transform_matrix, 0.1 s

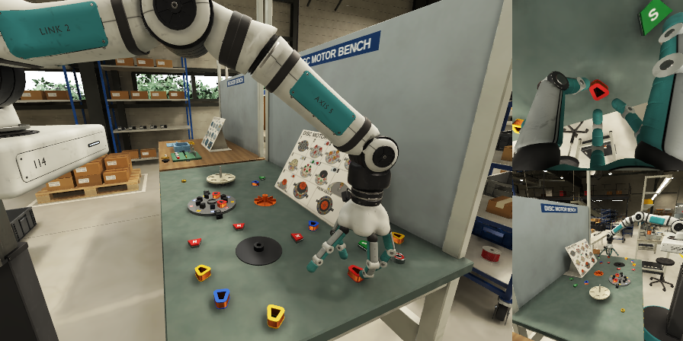R 745 -76 41, 0 0 -100, 42 -91 0, 50, tips 0 -33 146, 112 -37 129, 19 27 146, -19 27 146, -113 -37 129. Base. Camera 441 -465 389, 18 94 -28, 98 -19 -1
matrix: 0.908 0.418 -0.003 0.745 0.418 -0.908 -0.001 -0.076 -0.003 -0.001 -1.000 0.041; gripper: 0.050; thumb: 0.000 -0.033 0.146; index: 0.112 -0.037 0.129; middle: 0.019 0.027 0.146; ring: -0.019 0.027 0.146; little: -0.113 -0.037 0.129
base: 0.000 0.000 0.000

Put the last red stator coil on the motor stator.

matrix: 0.912 0.411 0.002 0.746 0.411 -0.912 -0.003 -0.078 0.001 0.003 -1.000 0.040; gripper: 0.051; middle: 0.019 0.026 0.146; little: -0.113 -0.036 0.129
